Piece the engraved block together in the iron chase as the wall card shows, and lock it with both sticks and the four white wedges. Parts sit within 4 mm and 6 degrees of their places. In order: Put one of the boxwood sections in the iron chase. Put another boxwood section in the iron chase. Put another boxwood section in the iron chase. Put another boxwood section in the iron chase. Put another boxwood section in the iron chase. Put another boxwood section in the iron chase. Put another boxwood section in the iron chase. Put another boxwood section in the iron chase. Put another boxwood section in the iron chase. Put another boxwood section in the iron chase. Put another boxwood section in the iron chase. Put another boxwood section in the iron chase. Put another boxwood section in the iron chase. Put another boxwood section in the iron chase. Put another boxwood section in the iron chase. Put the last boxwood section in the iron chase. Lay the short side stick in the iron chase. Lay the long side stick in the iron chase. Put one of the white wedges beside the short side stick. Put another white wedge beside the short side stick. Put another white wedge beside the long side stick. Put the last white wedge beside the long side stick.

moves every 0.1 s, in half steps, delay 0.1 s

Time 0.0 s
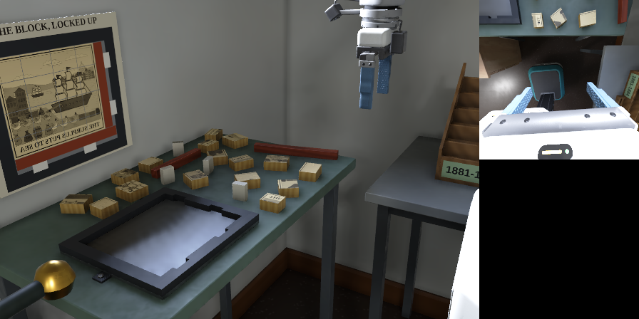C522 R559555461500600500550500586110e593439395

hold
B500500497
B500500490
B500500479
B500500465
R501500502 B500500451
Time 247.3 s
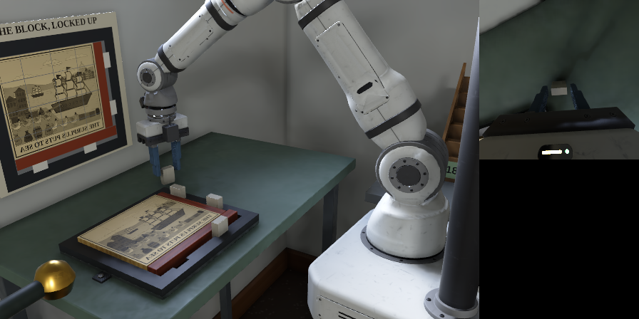C522 R451607507500600500579500562044e522499471

hold
hold
hold
hold
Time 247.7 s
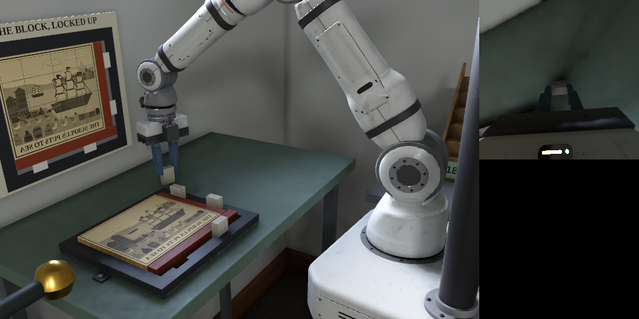C522 R451607507500600500579500562029e522499471

R500490500
R500472500
R500448496
R502426489
R507424472501498497500
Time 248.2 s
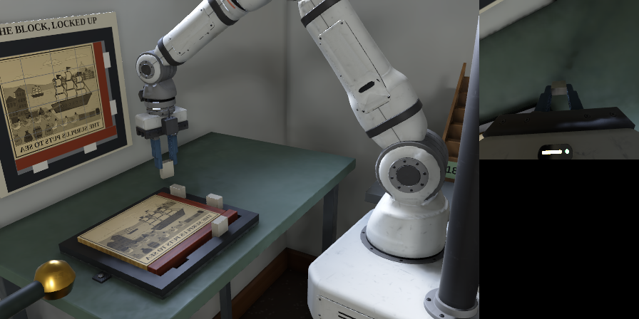C522 R451601507499600500579500562029e525497470

R510438447503494497500
R515460420505492496500
R517482398505490496500
R521496385505490496500
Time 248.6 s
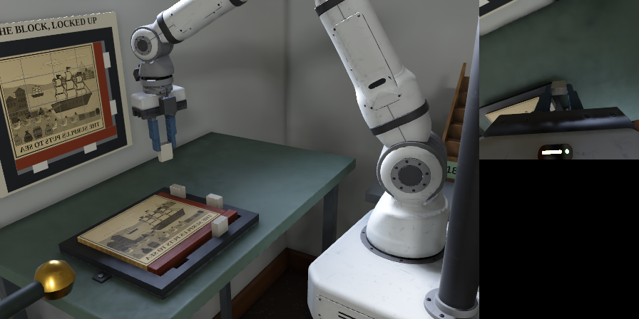C522 R453588496501600503576497565029e532492462

R522502381504490494500
R523500378504490494500
R521500379504488494500
R522500381505488496500
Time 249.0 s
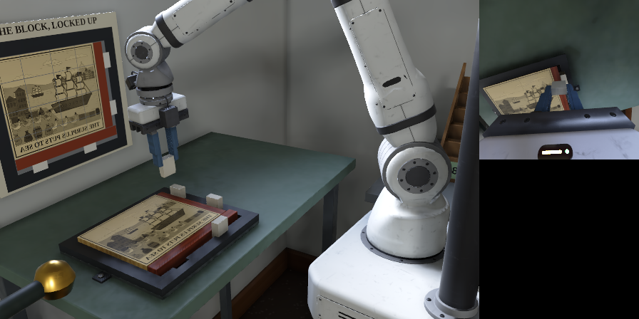C522 R457588470505600507571492570029e538488452

R522500381504490494500
R521502379504490494500
R521504379504490494500
R522510381504490494500
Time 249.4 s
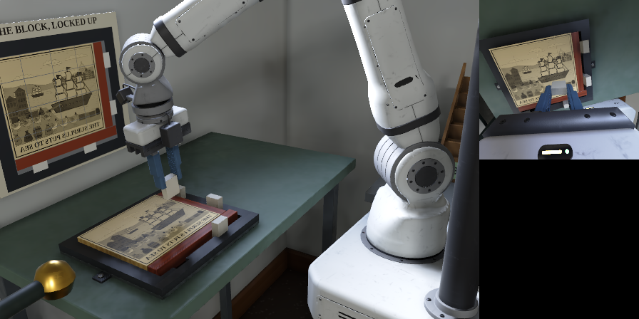C522 R462588444508599512564486575029e541487443

R519520386504490494500
R516530400502490495500
R512534423502492495500
R508530452
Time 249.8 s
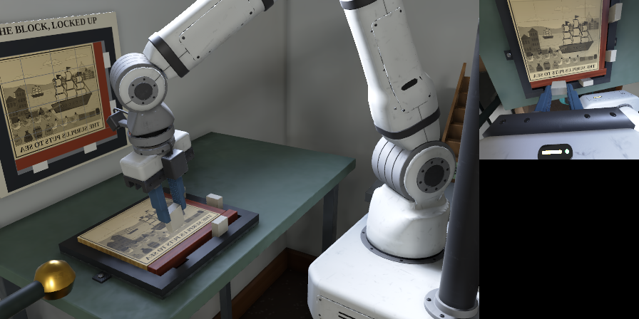C522 R466592420510598516558481579029e538488434

R502522478499498498500
R502514493
R499508498
hold
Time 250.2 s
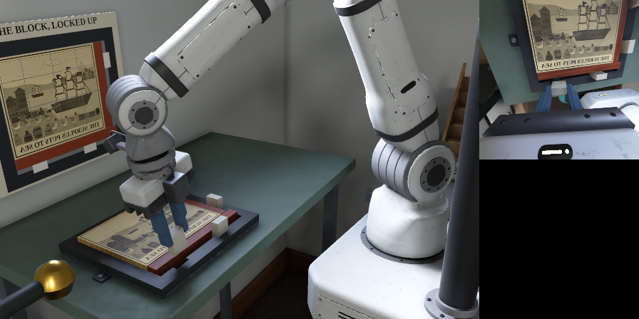C522 R467597413512598517556479580029e535490431

R500500500
hold
R500500500
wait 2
R502508499
R502514499
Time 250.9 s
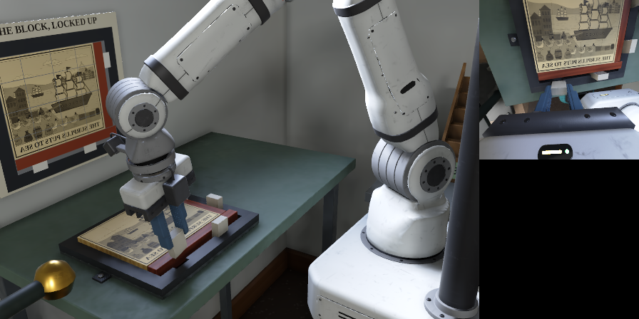C522 R467597413512598517556479580029e535490431

R501516497
R499514498
R500512500
R500510500
